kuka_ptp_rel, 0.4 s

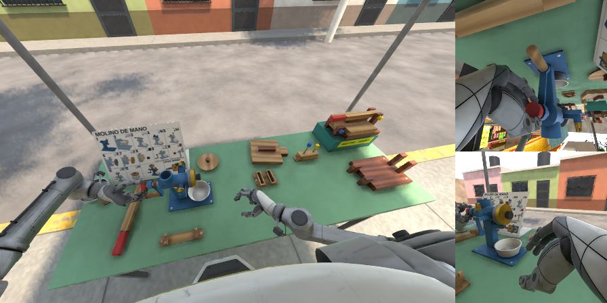R joints -7 56 -53 118 -68 -13 139, 363 -121 122, 17 67 -72, 93 14 34, 46, tips 13 19 134, 26 82 135, 7 82 136, -11 43 71. L joints 16 52 -20 84 125 -88 116, 512 280 168, 11 -97 22, 45 25 86, 24, tips 15 -29 134, 26 -70 135, 7 -70 134, -11 -43 65. Torso joints 824. Base. Head -12 49. Camera 130 -15 760, 64 -13 -75, -20 -98 0

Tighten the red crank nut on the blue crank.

R: PTP_REL {A1 0.01, A2 -0.03, A3 0.06, A4 -0.07, A5 -0.02, A6 0.08, A7 0.05}
R: GRIP(46.4)
L: PTP_REL {A1 -9.02, A2 -6.60, A3 11.63, A4 6.07, A5 -8.92, A6 11.99, A7 -42.86}
L: GRIP(9.3)
L: SET_thumb({thumb_x 0.0, thumb_y 4.1, thumb_z 2.0})
L: SET_index({index_x 0.9, index_y -1.0, index_z 1.0})
L: SET_middle({middle_x 0.3, middle_y -2.2, middle_z 0.8})
L: SET_ring({ring_x 0.0, ring_y -1.8, ring_z -2.9})
